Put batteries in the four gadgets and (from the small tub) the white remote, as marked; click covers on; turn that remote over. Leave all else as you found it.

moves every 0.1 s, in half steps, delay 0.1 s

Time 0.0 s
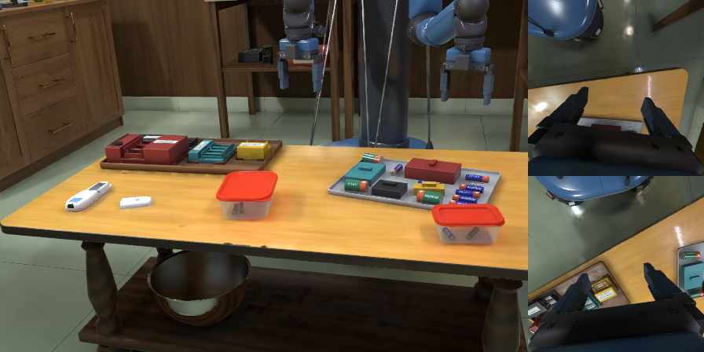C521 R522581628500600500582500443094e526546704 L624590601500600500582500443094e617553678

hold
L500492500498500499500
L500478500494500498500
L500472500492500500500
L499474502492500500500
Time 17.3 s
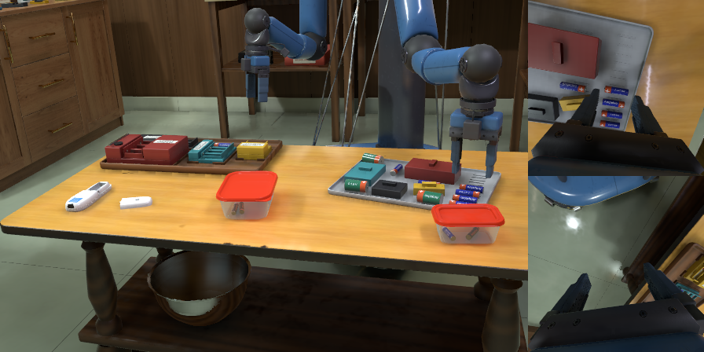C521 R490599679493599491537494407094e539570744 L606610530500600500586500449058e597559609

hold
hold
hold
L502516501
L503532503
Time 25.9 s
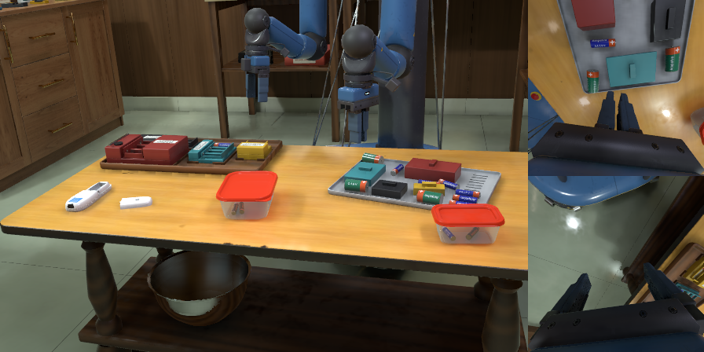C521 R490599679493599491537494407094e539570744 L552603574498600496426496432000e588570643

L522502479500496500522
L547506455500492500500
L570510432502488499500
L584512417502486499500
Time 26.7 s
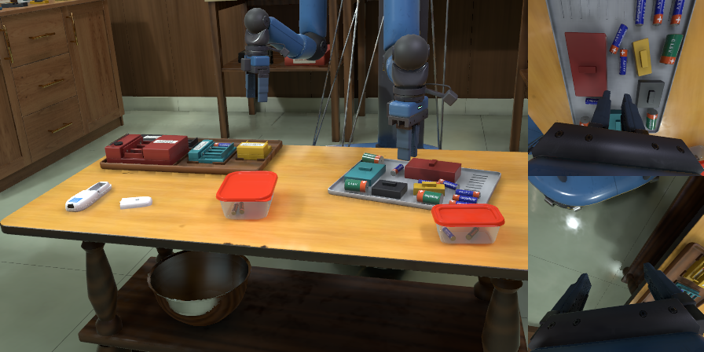C521 R490599679493599491537494407094e539570744 L581607545499600499439499421022e590566624

L590514410501486498500
L587512414501486498500
L570510432500488500500
L550506453500492500500
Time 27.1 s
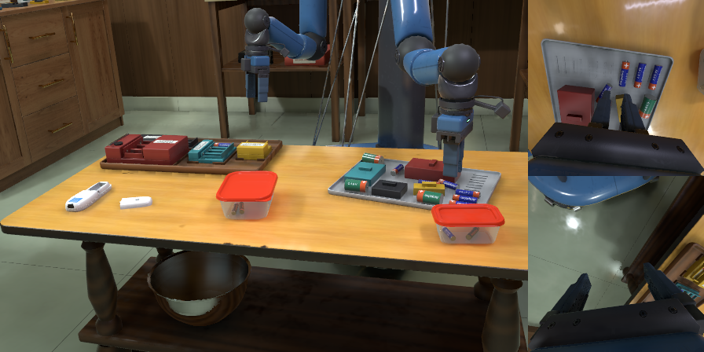C521 R490599679493599491537494407094e539570744 L600611527499600500448500415022e595558607

L525502476
L506500491
hold
hold
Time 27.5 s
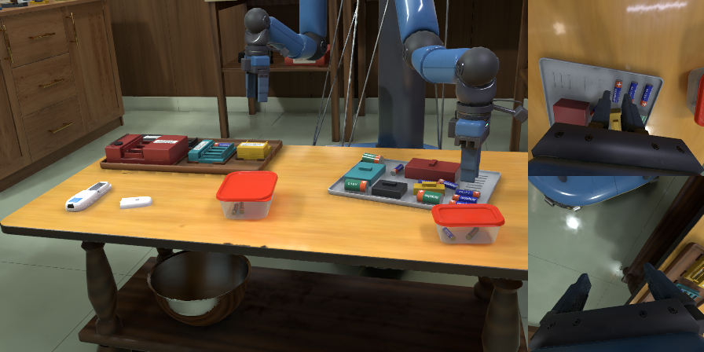C521 R490599679493599491537494407094e539570744 L602611525500600500448500414022e596556604

hold
L499520498500498500500
L499542496
L499542498
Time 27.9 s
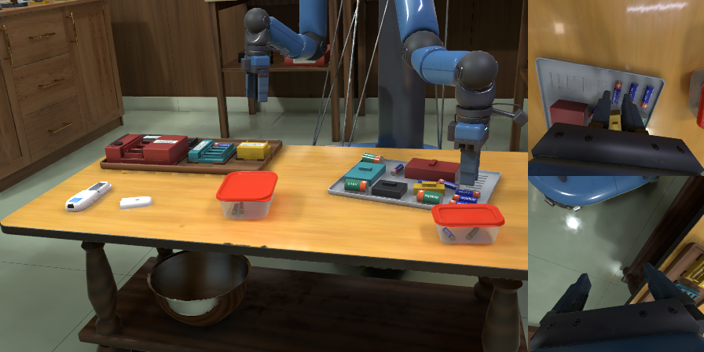C521 R490599679493599491537494407094e539570744 L602616524500600500449500414022e596556604

L501530498
L500516500
hold
L500500500
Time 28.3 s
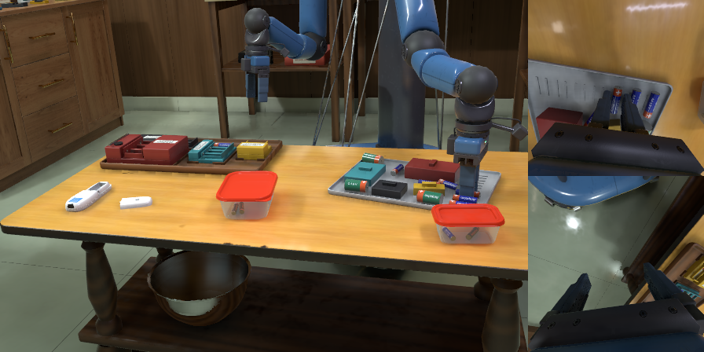C521 R490599679493599491537494407094e539570744 L602620524500600500449500414022e596556604

L500500500500500500478
hold
hold
hold
hold
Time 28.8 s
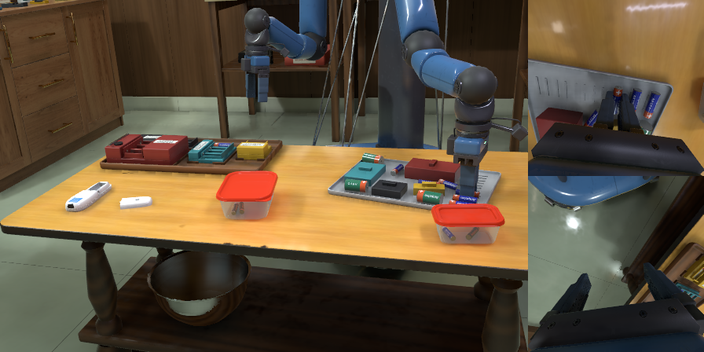C521 R490599679493599491537494407094e539570744 L602620524500600500449500414013e596556604

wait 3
L500472500
L495444503
L470440519
L442450540500498500500
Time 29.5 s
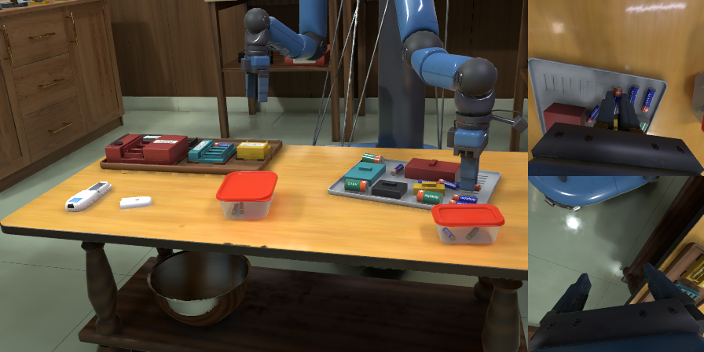C521 R490599679493599491537494407094e539570744 L599611526500600500449500414013e595557605

L417472556501496498500
L400490564500494500500
L395498569502494501500
L395500569502494501500
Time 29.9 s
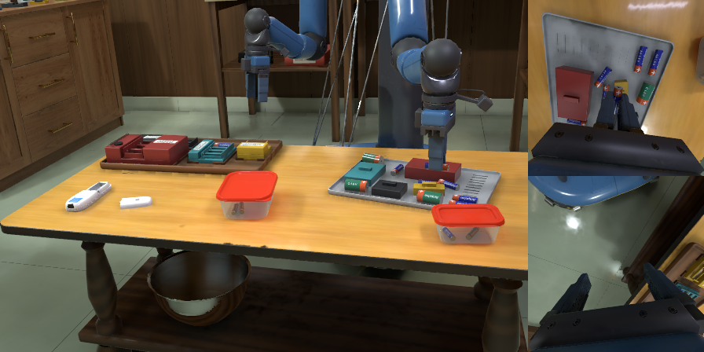C521 R490599679493599491537494407094e539570744 L582607537501600499452500412013e588563617

L395500569502494501500
L397500570502494501500
L394500571501494502500
L394500571499496502500
